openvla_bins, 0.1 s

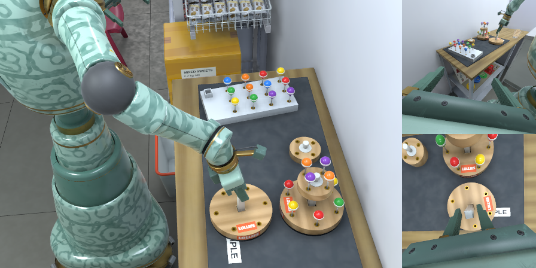R 98 135 1204, 36 58 73, 20 71 -67, 36. L -222 -401 1612, 73 66 -19, -68 68 -28, 110. Base. Camera 1095, -6 -68 -73

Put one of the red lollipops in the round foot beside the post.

129 119 122 129 129 132 82 128 128 128 128 128 128 255 128 128 128
